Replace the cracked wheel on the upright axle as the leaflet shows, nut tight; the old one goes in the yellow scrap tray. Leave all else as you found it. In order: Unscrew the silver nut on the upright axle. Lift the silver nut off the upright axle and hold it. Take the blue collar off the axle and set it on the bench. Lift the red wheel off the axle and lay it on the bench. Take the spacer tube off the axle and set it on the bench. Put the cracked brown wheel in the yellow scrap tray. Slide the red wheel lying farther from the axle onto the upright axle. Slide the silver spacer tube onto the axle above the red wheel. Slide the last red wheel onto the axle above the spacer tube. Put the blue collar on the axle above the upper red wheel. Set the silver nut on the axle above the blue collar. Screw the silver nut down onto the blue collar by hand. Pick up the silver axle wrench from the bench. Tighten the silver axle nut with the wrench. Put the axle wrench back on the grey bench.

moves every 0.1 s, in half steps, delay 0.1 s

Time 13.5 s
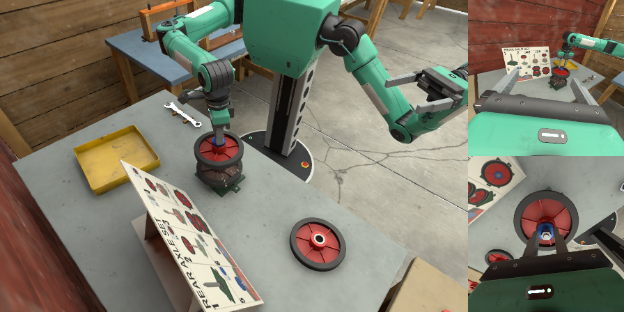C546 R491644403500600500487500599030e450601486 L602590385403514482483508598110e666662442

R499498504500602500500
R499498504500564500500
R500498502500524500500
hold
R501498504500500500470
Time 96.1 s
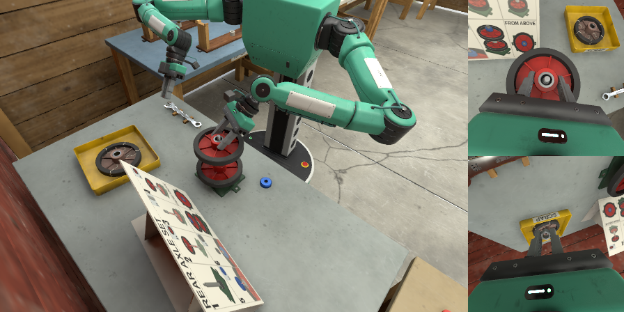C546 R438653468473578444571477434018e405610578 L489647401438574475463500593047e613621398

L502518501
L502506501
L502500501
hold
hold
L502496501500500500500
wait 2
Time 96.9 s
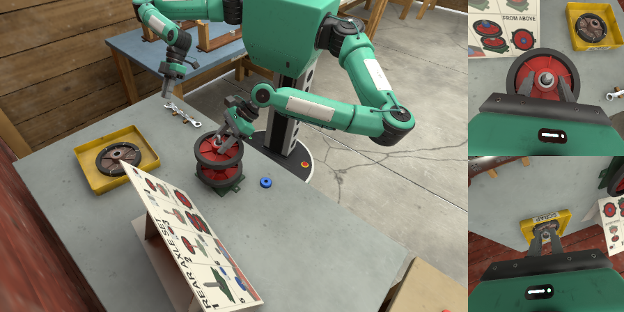C546 R438653468473578444571477434018e405610578 L489650401437574475463500593047e614623398

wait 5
L502498501500500500525
hold
hold
hold
L504494501
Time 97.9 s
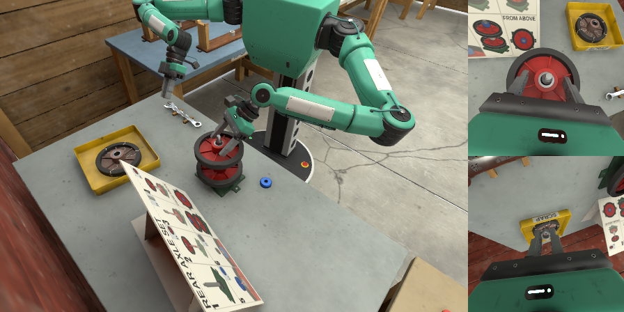C546 R438652468473578444571477434018e405610578 L489650401437574475463500593072e614623398

L512478505
L523458511
L545440518
L567442523500496500500
L584482525500492498500
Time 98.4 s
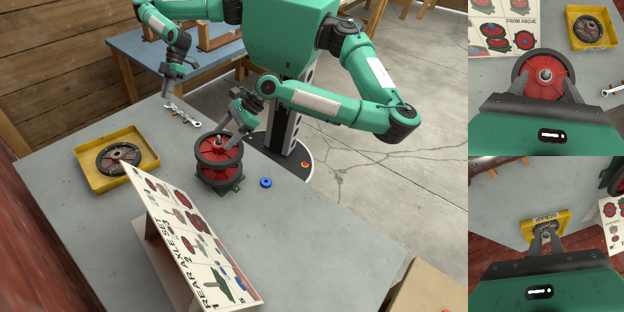C546 R438653468473578444571477434018e405610578 L494642403438574475463500593072e618620398

L594528523501490498491
L596558516501488498500
L592566506501486498500e588512530
L586570500501486498500e584508533
L584576490501484498500e585510537
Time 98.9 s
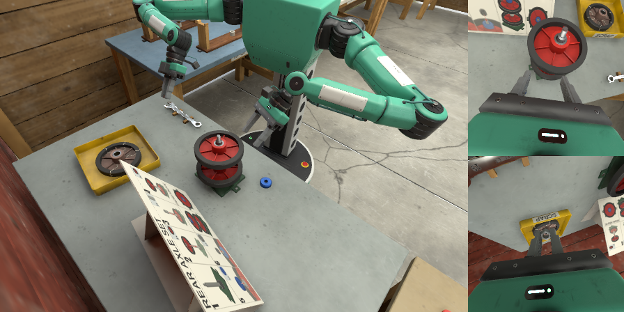C546 R438652468473578444571477434018e405610578 L517649407441575470454500589063e639620403

L579580479501484498500e573508538
L567580469501484498500
L542582461501486498500
L517578459500490498500
L496564468
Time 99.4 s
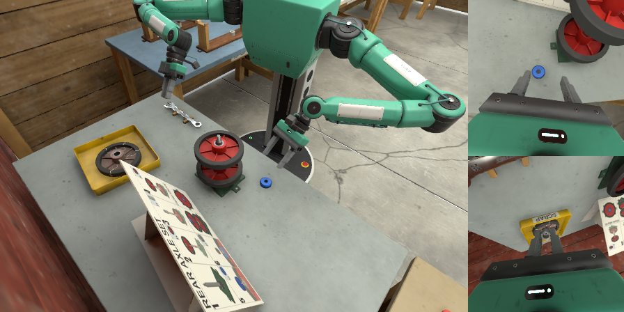C546 R438652468473578444571477434018e405610578 L536673399448577462442500581063e657624412

L486542483
L488518495
L498504500
hold
hold
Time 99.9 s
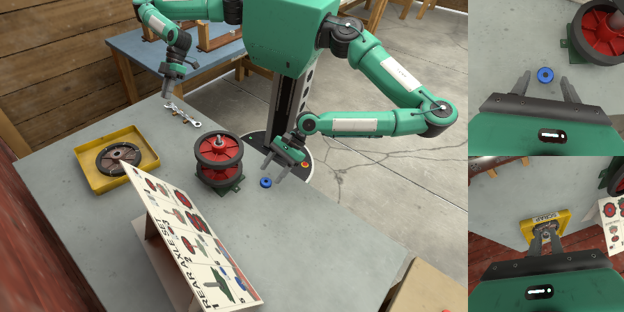C546 R438653468473578444571477434018e405610578 L534681395449577461441501581063e654627412

L490512494
L483526488
L483530488
L488526493
L495516497
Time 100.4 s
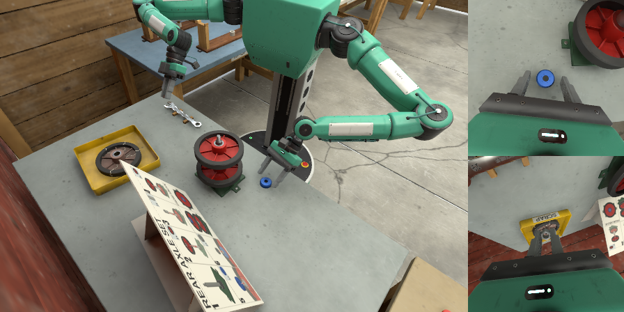C546 R438653468473578444571477433018e405610578 L531685393449577462441501581063e651630411

hold
hold
L500498502500500500460
L500498502500500500460
L500498502500500500460
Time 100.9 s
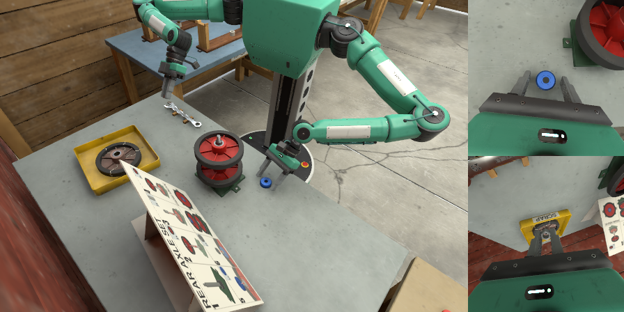C546 R438652468473578444571477434018e405610578 L530687393449577462441501581055e650631411

L500498502500500500490
L500498502500500502490
L502498500500500502490e495492497
L502498500500500500500e497492497
hold
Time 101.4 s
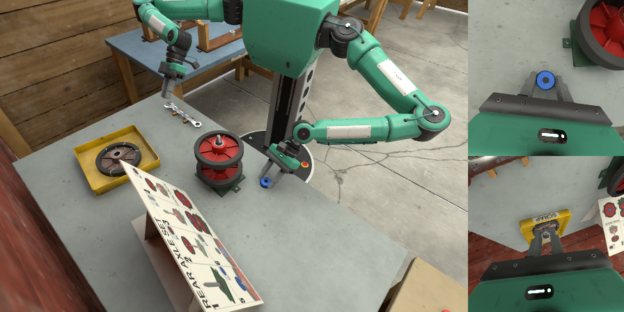C546 R438652468473578444571477434018e405610578 L530687393448576462441500580041e651631411

hold
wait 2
L500474502
L500448502
L500418502
L500402502
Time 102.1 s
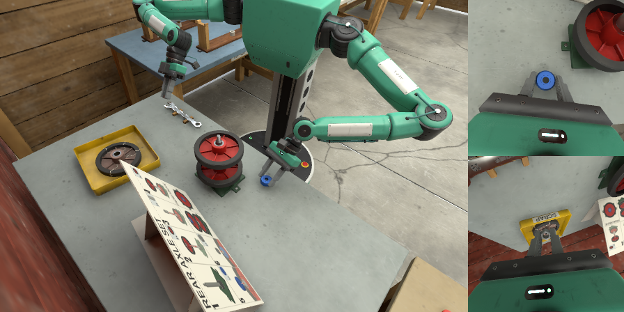C546 R438653468473578444571477434018e405610578 L530682393448577462441500581041e651628410

L502390501
L500390500e495458489
L492388502e488458484
L484394504500502500500
L463400509500508500500
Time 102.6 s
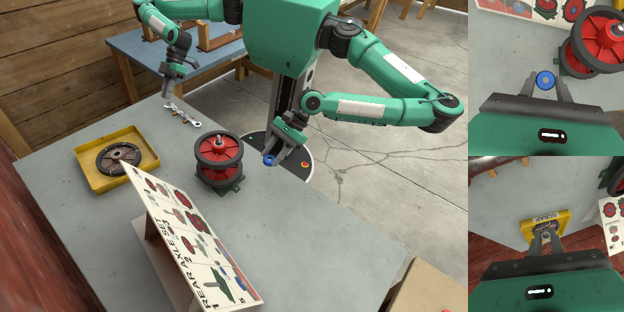C546 R438653468473578444571477433018e405610578 L530655393448577462441500580041e651618408

L441412512500512500500
L419428515498516500500
L406446521498518500500
L398456523500518500500e396486470
L398464523500518500500
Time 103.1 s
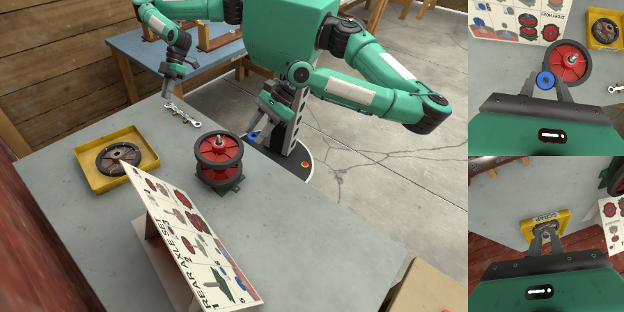C546 R438653468473578444571477433018e405610578 L513634396444577468450500587041e633614400

L402480522499520502500
L414498521499518502500
L448520513
L481532507500504500500
L499524502
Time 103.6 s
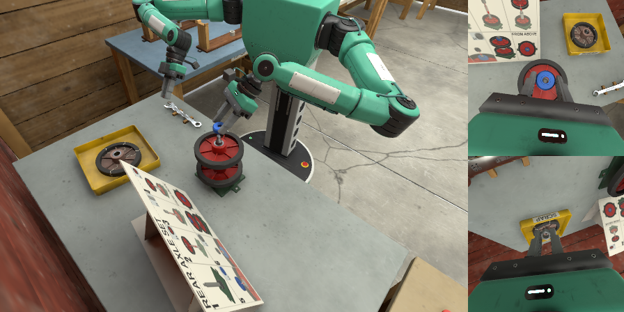C546 R437653468473578444571477434018e405610578 L490631401440577476464500593041e611613397

hold
hold
hold
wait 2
L504498499
hold
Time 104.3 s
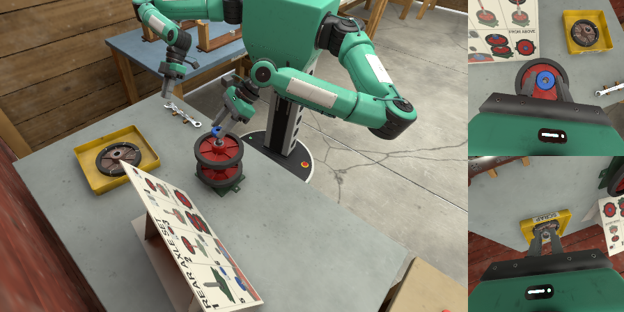C546 R438653468473578444571477434018e405610578 L489634401440577477464500593041e611615397

hold
hold
L502502501
L503506503
L503508503
L503510503
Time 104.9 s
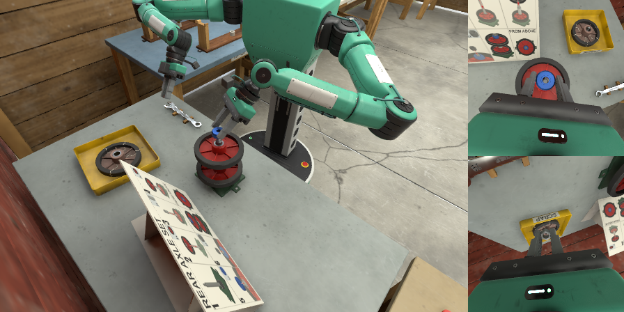C546 R438653468473578444571477434018e405610578 L490635401440577477464500593041e611615397

L502510501
L502510501
L502508501
L502510501
L502510501
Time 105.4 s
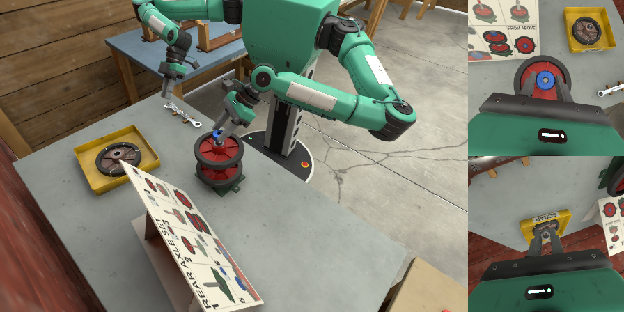C546 R438653468473578444571477434018e405610578 L490639401440577477464500593041e612617397

L502510501
L502510501
L502510501
L502512501
L502510501
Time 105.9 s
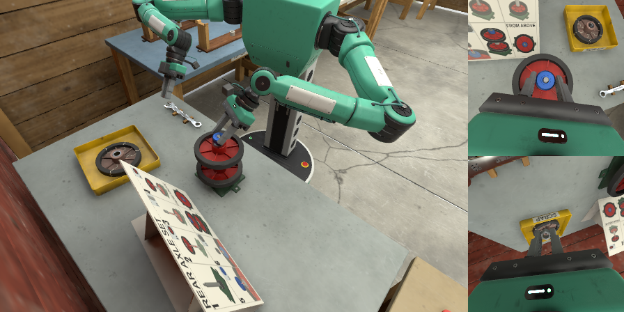C546 R438653468473578444571477434018e405610578 L490642401440577477464500593041e612619397

L502510501
L502510501
L502508501
L502504501
hold
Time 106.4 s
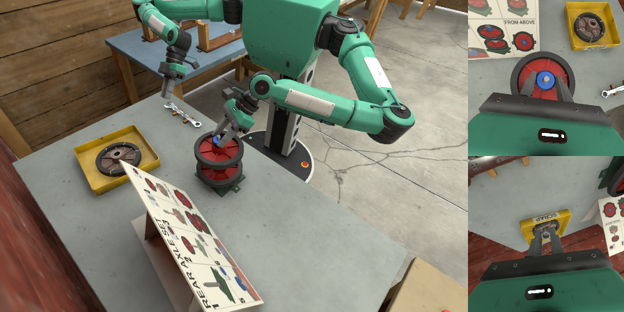C546 R438653468473578444571477434018e405610578 L489644401440577477464500593041e612620398

hold
R515488484503500497500 L502502501500500500523
R531478466509500496500 L504498501
R548466443515502492500 L513478503e503482497
R561460430518504489500 L524454506
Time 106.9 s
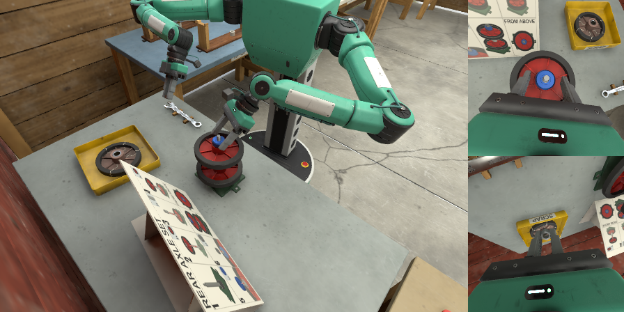C546 R441650464474581448571479432018e404609572 L490644401440577477464500593064e612620398

R568458424520504489500 L548436511500496500500
R569460421520504489500 L571436512500492500500
R569466421520504489500 L590476497500482500500
R569468419520504489500 L599518482502470500500
R569472418522504489500 L602546471501464498500
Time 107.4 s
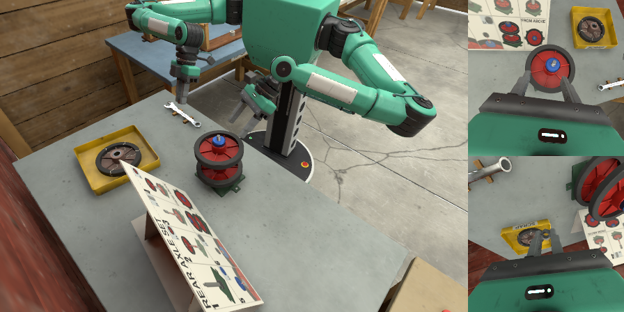C546 R458640443482592465566485426018e410603537 L506634402443577471455500589064e624614398

R569472419519502487500 L599550468501464498500
R569476421519502487500 L598548470501464498500e579504528
R568478422520504489500 L590546474501466498500e571500528
R569480419520504489500 L571536479501474498500
R569486419519504487500 L550524486500482498500
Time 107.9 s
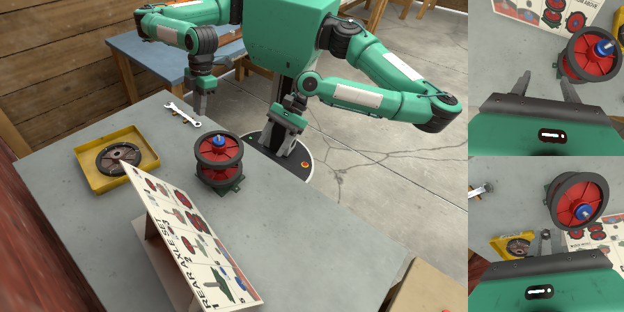C546 R478634418492599486562494421018e431596501 L533648393456578455428500570064e648616406

R565496420519504487500 L525512494500490500500
R557506431518504489500 L506502501500496500500
R539522456511502493500
R516534482
R501524498
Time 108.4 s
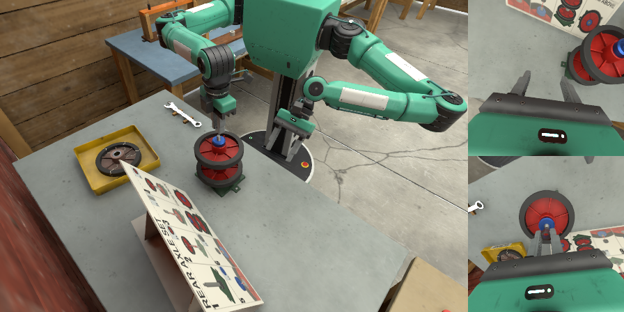C546 R491637403500600500559500419018e450597486 L537650392459578453425500566064e651616408

R499508502500500500500
hold
hold
hold
hold
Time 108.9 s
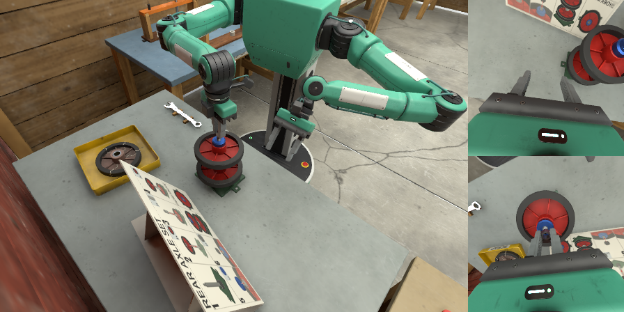C546 R491639402500600500559500420018e451597485 L536650392459578453425500566064e651616408

R495498505
R495498505 L497498505
R497498505
hold
hold
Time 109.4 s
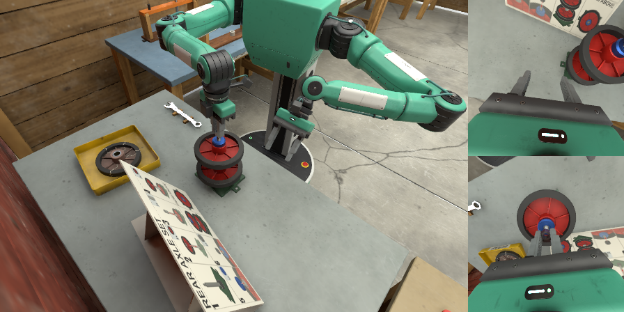C546 R490639403500600500559500419018e450597486 L536650392459578453425500566064e650616407

hold
R501502504
R501508504
R500510502
R500508502
R501508504
R501510504
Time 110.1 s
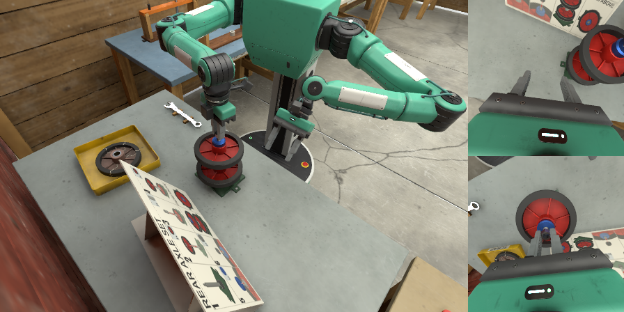C546 R491641403500600500559500419018e450599485 L536650392459578453425500566064e650616407

R499510502
R499508502
R501506504
hold
hold
